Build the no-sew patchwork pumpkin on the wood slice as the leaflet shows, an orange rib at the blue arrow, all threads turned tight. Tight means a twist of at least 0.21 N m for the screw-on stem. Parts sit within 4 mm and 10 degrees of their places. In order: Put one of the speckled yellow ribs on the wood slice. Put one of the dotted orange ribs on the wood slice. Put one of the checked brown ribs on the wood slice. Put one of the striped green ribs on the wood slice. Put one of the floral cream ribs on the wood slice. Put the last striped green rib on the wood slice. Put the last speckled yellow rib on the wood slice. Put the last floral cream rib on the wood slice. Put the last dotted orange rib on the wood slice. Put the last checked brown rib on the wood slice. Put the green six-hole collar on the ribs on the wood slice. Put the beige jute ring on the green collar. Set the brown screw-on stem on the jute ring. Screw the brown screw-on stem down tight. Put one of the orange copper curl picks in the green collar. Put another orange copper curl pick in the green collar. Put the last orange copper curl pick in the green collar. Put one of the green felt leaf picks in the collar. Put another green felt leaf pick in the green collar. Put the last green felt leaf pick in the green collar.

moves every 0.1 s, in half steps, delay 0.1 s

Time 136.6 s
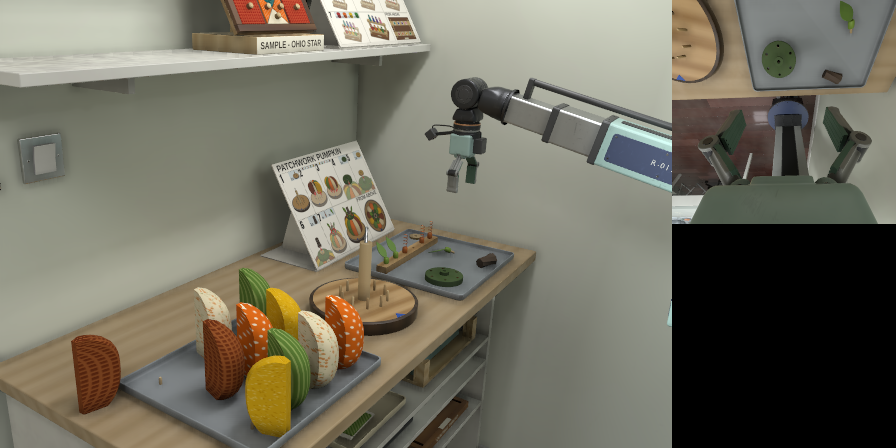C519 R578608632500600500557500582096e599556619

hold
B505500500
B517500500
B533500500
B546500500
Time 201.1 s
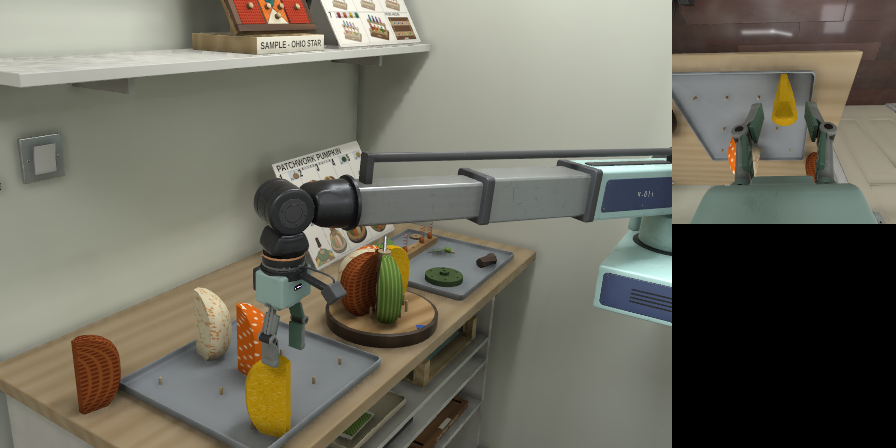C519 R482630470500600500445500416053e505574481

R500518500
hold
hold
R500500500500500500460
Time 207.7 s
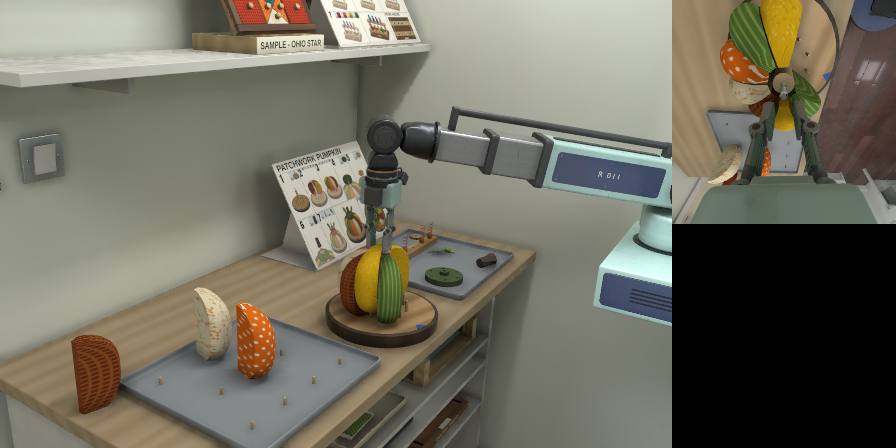C519 R525621569500600500587500451023e549568569

R500514500
R500514500
R500512500500500500510
R500510500500500500508
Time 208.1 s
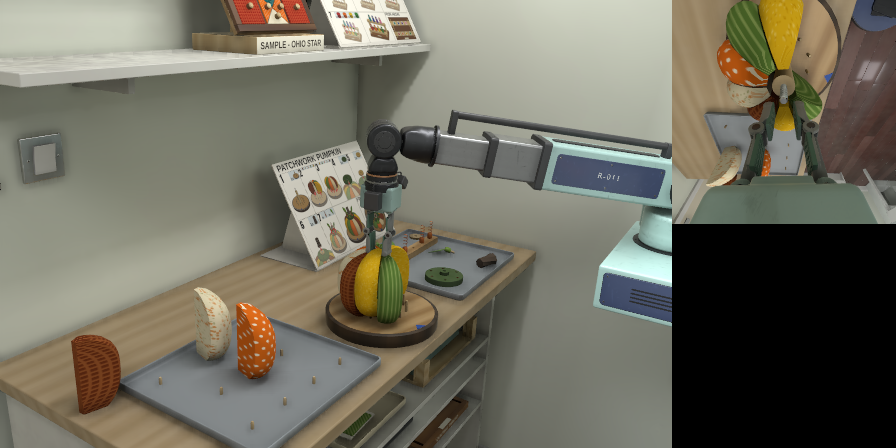C519 R524624569500600500587500451023e549570569

hold
R500502500
hold
hold
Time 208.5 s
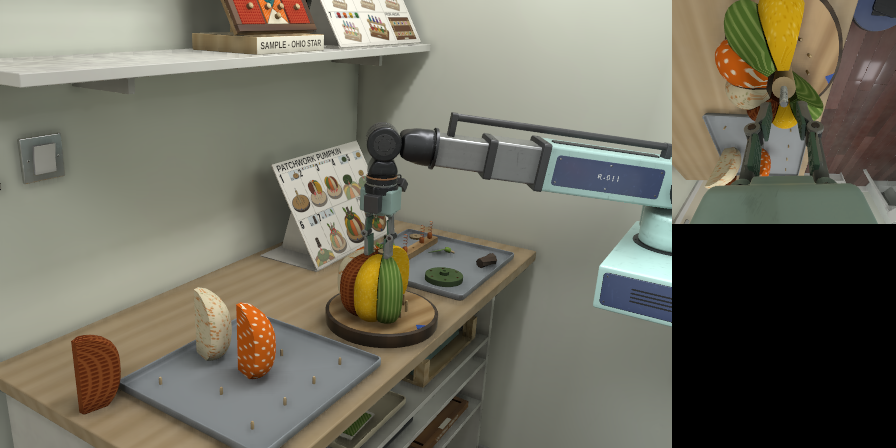C519 R524625569500600500587500451032e549571569

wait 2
R500478500
R496458499500498500500
R478448491500494500500
R452456479500488500522
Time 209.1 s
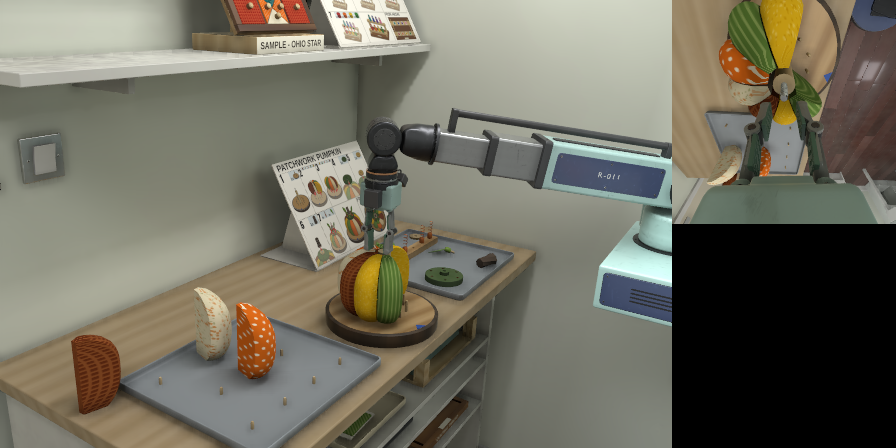C519 R524621569500600500588500452032e549569569

R414472465500470500500
R385490452500452500500
R361500442500434500500
R348506436500422500500
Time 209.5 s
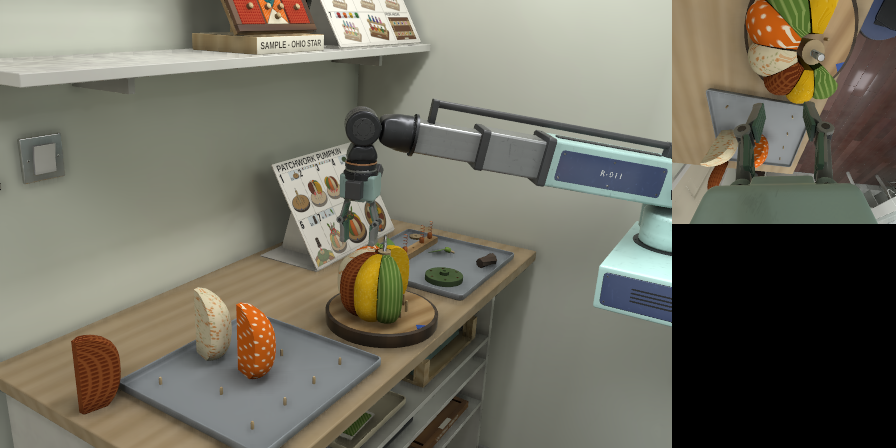C519 R511617563500600500595500468054e538564565

R342506435500416500500
R340506434500414500500
R338506433497414501500
R338506433497414501500
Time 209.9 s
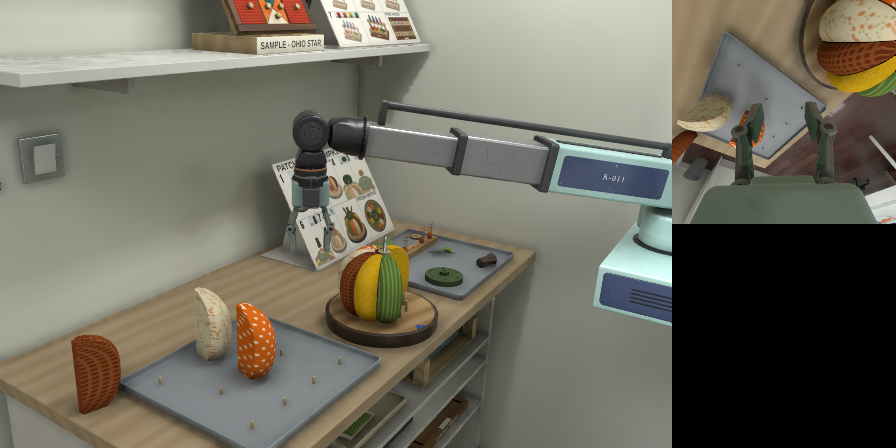C519 R486617553501600500599499513053e513564556

R338506433497412501500
R341506432499412502500
R346506436500416500500
R354508438500424500500
